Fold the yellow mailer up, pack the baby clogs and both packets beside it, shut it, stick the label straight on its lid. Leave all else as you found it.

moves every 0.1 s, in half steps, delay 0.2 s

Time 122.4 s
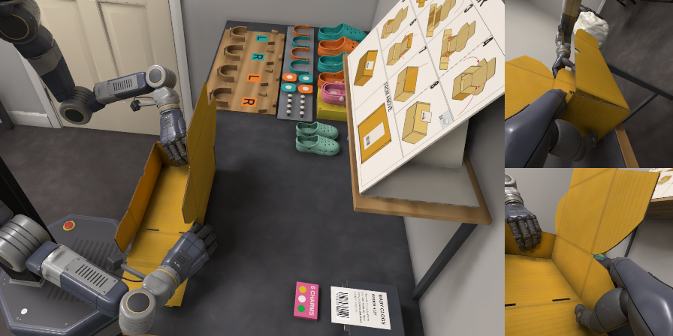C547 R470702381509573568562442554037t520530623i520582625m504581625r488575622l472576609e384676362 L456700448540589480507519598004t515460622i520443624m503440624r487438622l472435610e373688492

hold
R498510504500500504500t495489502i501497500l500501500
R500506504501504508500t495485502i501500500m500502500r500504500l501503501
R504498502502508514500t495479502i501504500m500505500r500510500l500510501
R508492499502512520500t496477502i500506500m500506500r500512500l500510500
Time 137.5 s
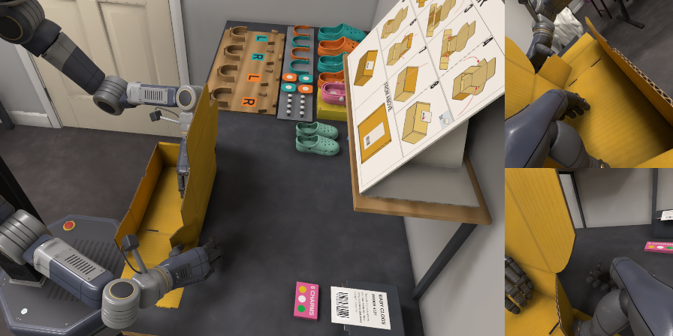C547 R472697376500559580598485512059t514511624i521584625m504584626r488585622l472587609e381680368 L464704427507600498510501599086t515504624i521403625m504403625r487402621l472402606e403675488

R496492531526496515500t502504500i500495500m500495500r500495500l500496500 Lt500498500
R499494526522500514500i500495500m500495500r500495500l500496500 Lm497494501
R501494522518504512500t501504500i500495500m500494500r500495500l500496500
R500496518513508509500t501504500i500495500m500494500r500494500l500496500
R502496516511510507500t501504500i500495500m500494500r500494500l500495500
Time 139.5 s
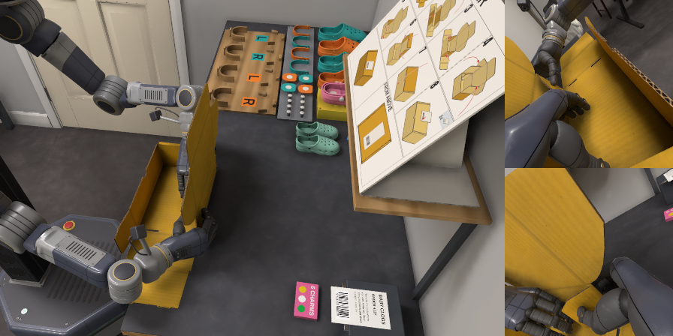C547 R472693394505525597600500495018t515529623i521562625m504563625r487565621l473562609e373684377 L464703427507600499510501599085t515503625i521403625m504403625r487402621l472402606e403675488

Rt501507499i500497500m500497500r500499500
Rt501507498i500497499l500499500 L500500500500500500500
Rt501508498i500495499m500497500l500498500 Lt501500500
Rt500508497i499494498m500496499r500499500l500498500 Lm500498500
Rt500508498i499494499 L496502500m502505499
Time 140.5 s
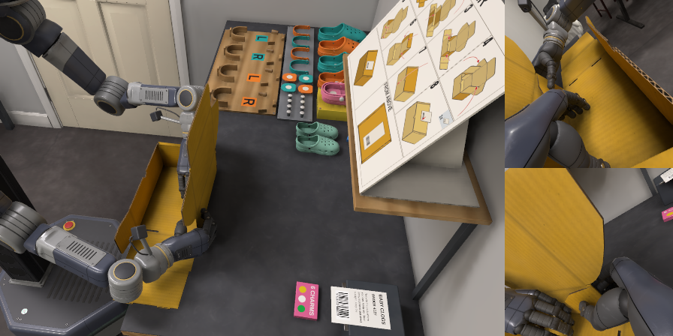C547 R473693394507524597600500493004t516537622i521556624m504557624r488563621l472556609e373685378 L464703427507600499510501599087t516503624i521403625m503400625r487402621l472402606e403675488

Rt500507498i500494498m500496499r500499500l501498499
Rt500508497i500493497 Lm501501501
R498498504500500500500t501510496i499492497m500495498
Rr500499500l501499500
Rt501511496i499492497m501495498
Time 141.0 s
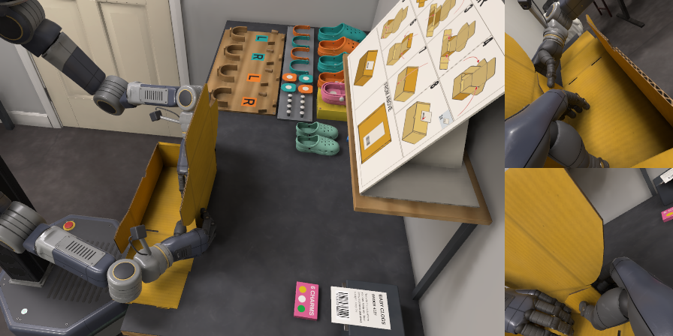C547 R473693394507524597600500493004t515537623i521556624m504557625r488562621l472555609e373685378 L464704427506600500509500600087t514501625i521401625m503397624r487402621l472402606e403675488

Rr500499500
R498500504t501510497r500499500 Lt501494501
Rt501509497l500499499
Rt500504499i500497499m500498499l500499500
Rt500499500i500501500m500501500r500501500l500501500 Lt501493501i500506501
R496500502498498500500t500498500i500502500m500502500r500503500l500502500 Lm501502501
R494502501t500497500i500503500m500503500r500504500l500502500 Lt501492501i500507501
R494502501498496500500t500496500i500503500m500503500r500505500l501503500
R494502499496496500500t500489501i500510500m500511500r500510500l501515500
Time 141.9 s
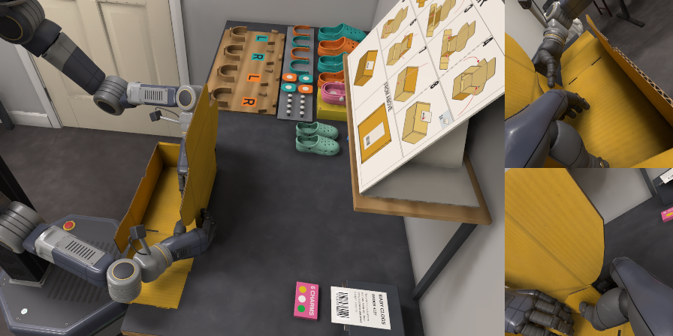C547 R473693394507525597600500493008t515536623i520558625m504558625r488562621l472557610e372685378 L464704427506600500509500600087t514501625i521401625m503397625r487402621l472402606e403675488

R496502496496496500500t500478501i500520500m500519499r500511501l501524499
R495502495498496500500t500469500i500527499m500523499r500516501l500523500
R495500489498496500500t500472498i500517500m500516500r500513500l501514499
R494500485496494500500t500489499i500506500m500507500r500509500l500504500 Lt501493501i500506501
R494500481496492500500t500502501i500499501l499503500
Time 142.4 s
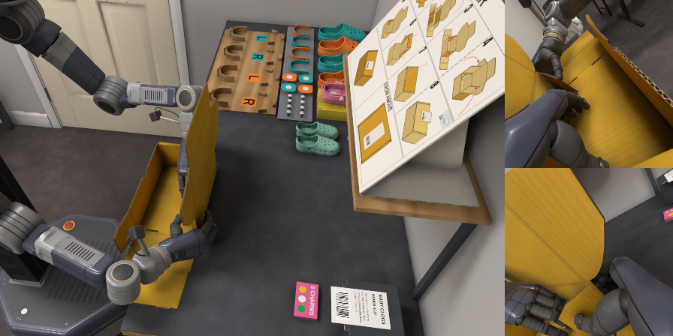C547 R471694393504527596600499496051t515513624i521580625m504579625r488577622l473581610e373685377 L464704427506600500509500600087t514501625i521401625m503397624r487402621l472402606e403675488

R493498479496492500500t500507501
R493498475496494500500
R490498467494496501500t500503500
R483498456490502499500t500502501
R475496445484508498500
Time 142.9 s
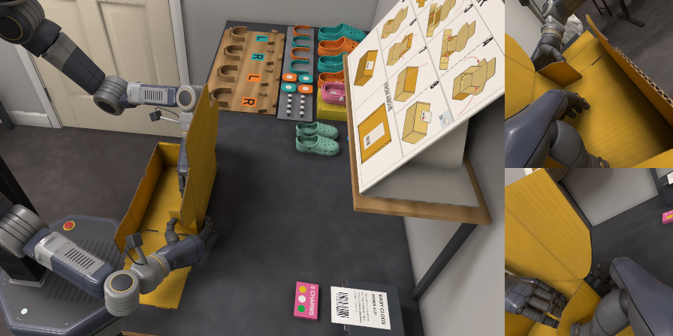C547 R469694388498531595600500502065t515506624i521586626m504586625r487585622l472588610e376683374 L464704427506600500509500600087t514501625i521401625m503397624r487402621l472402606e403675488

R460492436477514495500t500502500
R443488430471520491500
R428490438461522491500
R422492451453518492500
R418496467447514494500
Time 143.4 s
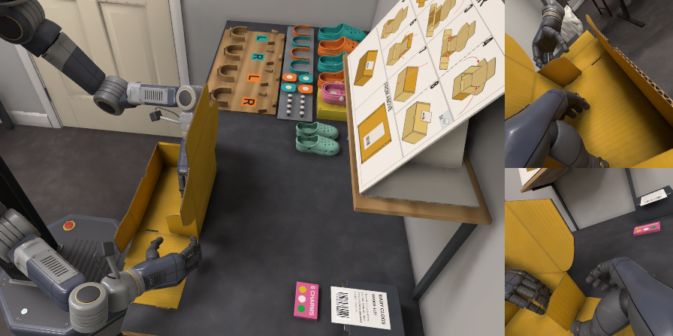C547 R460692372508547588600496493062t515509625i521586626m504586625r487585622l472588610e369686373 L464704427506600500509500600087t514501625i521401625m503397624r487402621l472402606e403675488

R417502478443510497500
R416506490443500493500
R416510502444490490500
R413514514450480488500
R412518523454470483500
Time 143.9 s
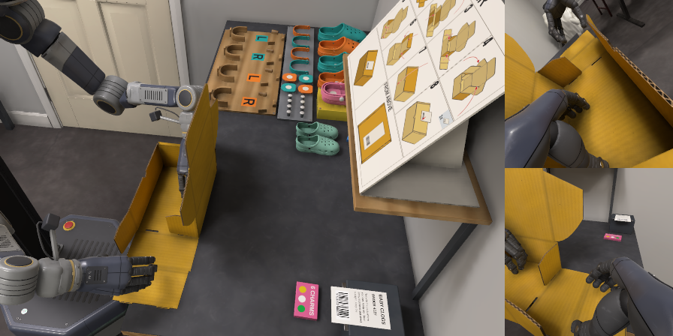C547 R438693361522582553598482486062t515509624i521586626m504586625r487585622l472588610e349690381 L464704427506600500509500600087t514501625i521401625m503397624r487402621l472402606e403675488

R414520524456466483500
R418520526458466485500
R434518522466472488500
R456512515477482493500
R477506507487490495500
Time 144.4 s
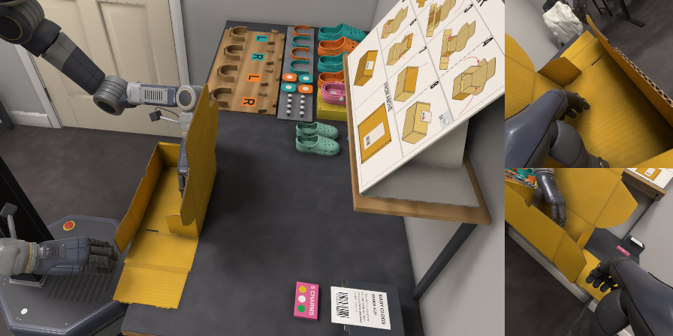C547 R415698365526594519593470522062t515509624i521586626m504586625r487585622l472588610e326686394 L464704427506600500509500600087t514501625i521401625m503397624r487402621l472402606e403675488

hold
hold
hold
R505506509500504502500
R511510521500508502500
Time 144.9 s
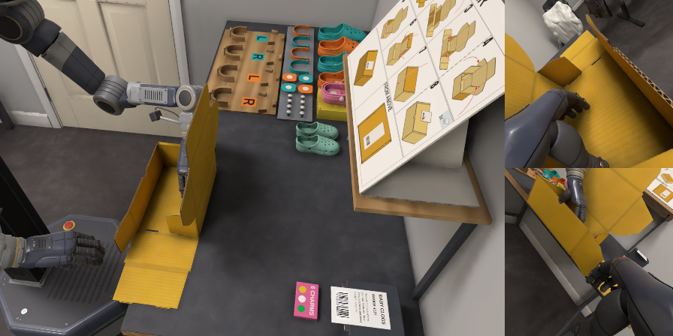C547 R408700367529595511589469533062t515509624i521586626m504586625r487585622l472588610e319683399 L464704427506600500509500600087t514501625i521401625m503397624r487402621l472402606e403675488

R518514534500514500500
R529516541500520500500
R536514536500518500500
R543508521498514500500
R551502506498508500500
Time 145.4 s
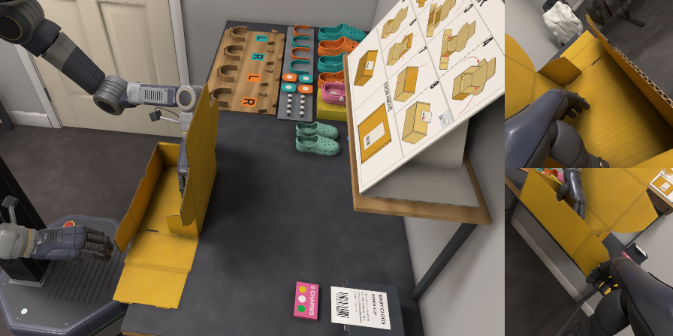C547 R412703373529595508592470524062t515509624i521586626m504586625r487585622l472588610e312679400 L464704427506600500509500600087t514501625i521401625m503397624r487402621l472402606e403675488

R556498499500504502500m500500501
R555494504501504506500
R552488512499506510500t500504500i500497500m500496501r500496500l500497500
R545480521498508514500t500505500i500496500m500495500
R538478528498510514500t500505500i501496500m500495500r500495500l500497499
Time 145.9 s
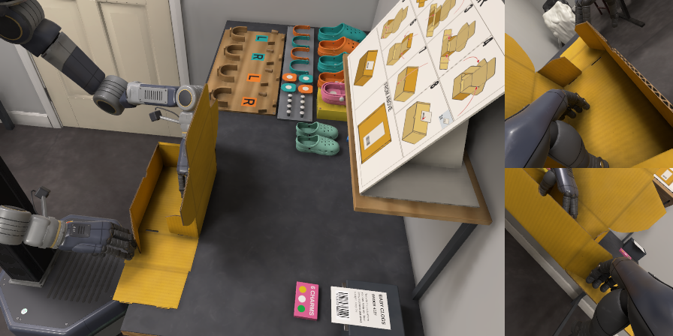C547 R426703376528596505594472517061t515509624i521586626m504584625r487585622l472588610e320684394 L464704427506600500509500600086t514501625i521401625m503397624r487402621l472402606e403675488

R530478533498510514500t500504500i501495500m500494500r500495500l500497499
R522480536497508512500t500504500i500495500m500494500r500495499l500496500
R518484532499508510500t500504500i500495500m500494500r500495499l500494500
R514488531499510508500t500504500i500494500m500494500r500495500l500494500
R509490529499508508500t500504500i500494500m500494500r500495500l500495500
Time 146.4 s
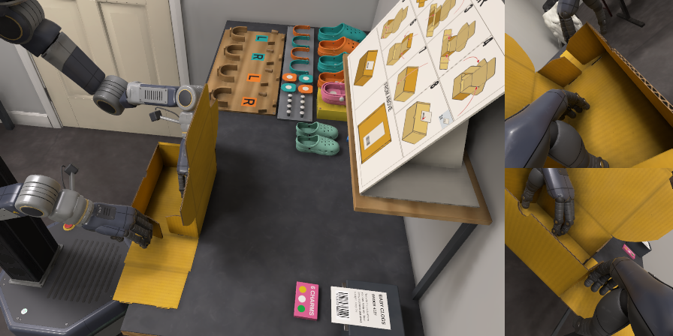C547 R435698383516599501598484509046t515515624i521577626m504576626r488578622l472582609e335689384 L464704427506600500509500600086t514501625i521401625m503397624r487402621l472402606e403675488

R507492527501506508500t500504500i500494500m500494500r500495500l500495500
R505494524501506506500t500504500i500494500m500494500r500495500l500495500
R503494524498508504500t500504500i501494500m500494500r500495500l500495500
R501496524498506504500t500504500i501494500m500494500r500495500l500495500
R501496522500506502500t500505500i500494500m500494500r500495500l500495500
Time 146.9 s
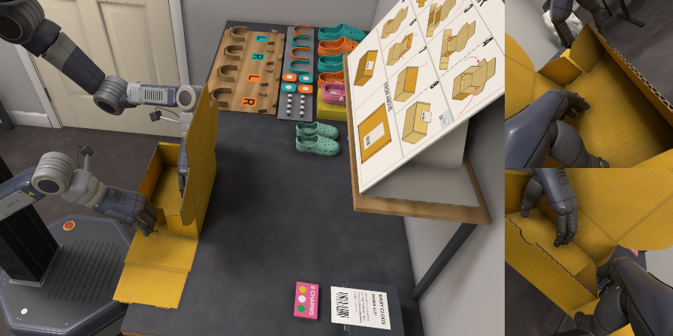C547 R437695390509600501600491502031t515521624i520567626m504567626r488570621l473573609e343690380 L464704427506600500509500600086t514501625i521401625m503397624r487402621l472402606e403675488

R499498522500506502500t500505500m500494500r500495500l500495500
R496498521500504502500t499500500i500500499m500494500r500495500l500495500
R496498519500504502500t500499500m500494500r500495500l500495500
R496498517500504502500m500494500r500495500l500495500
R496498515t500505499i500497500m500499499r500492500l500491500
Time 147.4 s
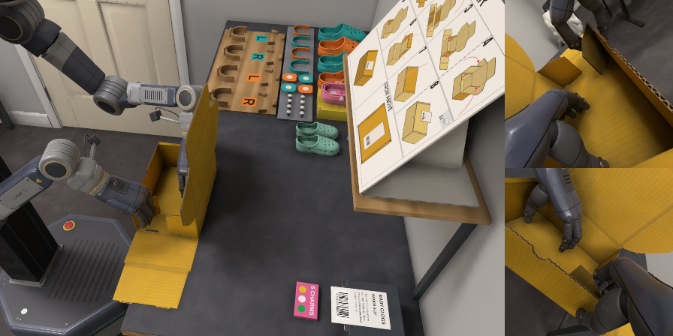C547 R437695396506600500600494496018t515526625i521561626m504557626r488562621l473565609e347690379 L464704427506600500509500600086t514501625i521401625m503397624r487402621l472402606e403675488

R495500513500502500500t501512498i500493499m500499498
R495500511500504500500t501518495i500491497m500497497
R495500511t501515496i500492497
R495500511500502500500t502512496i500493498m500495498r500498500l500498500
R497498510t503510497
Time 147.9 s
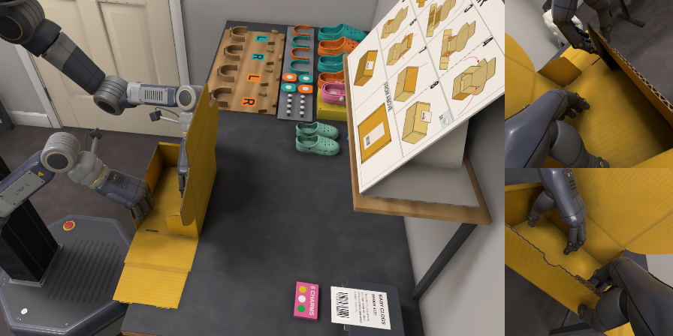C547 R436694399505600500600495492006t515534623i521557624m504553625r488553622l473555609e348690379 L464704427506600500509500600086t514501625i521401625m503397624r487402621l472402606e403675488

R497498510m500494498r500498500l500498500
R499498508500500500500t503511497i499493498m500493498r500498500l500498500
R499500508r500498500l500498500 L497526504506500501500
Rt503512496i499492498m501493497r500498500l500498500
Rt503513496m501493497r500498500l500498500
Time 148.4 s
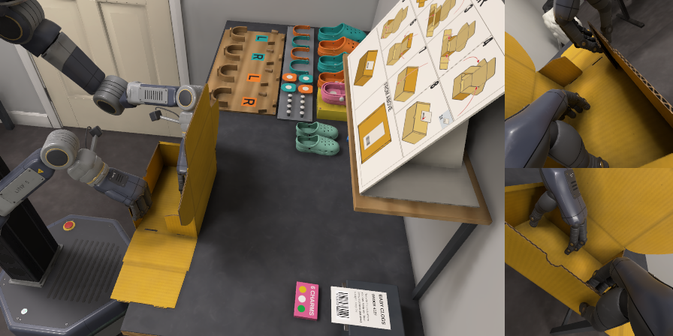C547 R435694400505600499599495491003t514536623i521556624m504552625r488551622l473553609e348690379 L464704427506600500509500600086t514501625i522402625m504398625r487402621l472402606e403675488

Rt504513496r501497499 Lt501494501m500501501
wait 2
R500500504t502507498i500496499m500496498r500499499
R502500502500502502500t499500500i500501500m500501500r499500500 Lt501493501
R504500500500504504500t500499500i500502500m500502500r500502500l500502500 Lt501492501i499506501
R505500495500506504500t500498500i500503500m500503500r500503500l500504500
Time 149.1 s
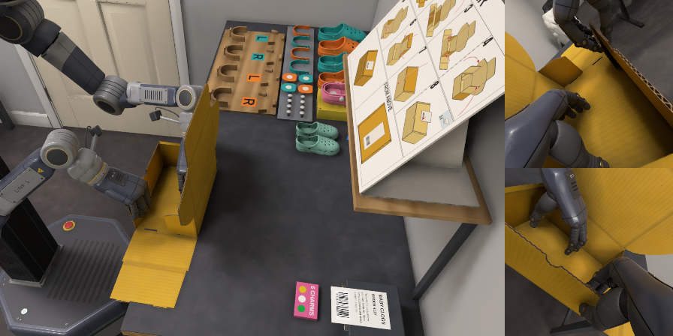C547 R435694400505600499599495491004t514535623i520555625m503552626r488549622l473550609e348690379 L464704427506600500509500600086t514501625i522402625m504398625r487402621l472402606e403675488

R507500491500506504500t501497500i500504500m500504500r500504500l500505500 Lm500502501
R509500489500506504500t501493500i500508500m500511500r500507500l499510500
R509500489499506506500t500490500i500510500m500512500r500518501l500515500
R507500489499506506500t500495500i501506500m500507500r500511500l500508500
R505500489500506504500t500491500i501512499m501510500r500510499l500511500
